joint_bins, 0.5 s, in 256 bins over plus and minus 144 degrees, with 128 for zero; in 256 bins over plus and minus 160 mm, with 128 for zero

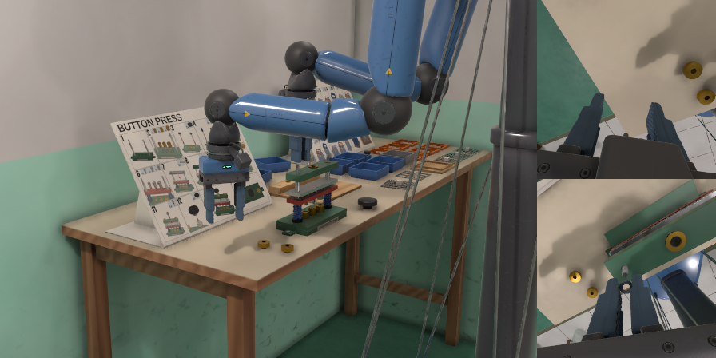R joints -48 10 99 0 -109 -110, 354 89 183, 0 0 -100, -37 -93 0, 15. L joints 20 -4 99 0 -95 -58, 393 329 97, 0 0 -100, -62 -78 0, 52. Torso joints 829. Base. Camera -395 1359 502, 53 -81 -25, -83 -55 0

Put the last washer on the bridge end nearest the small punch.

129 128 126 128 129 127 21 128 128 128 128 128 128 140 128 128 128 128
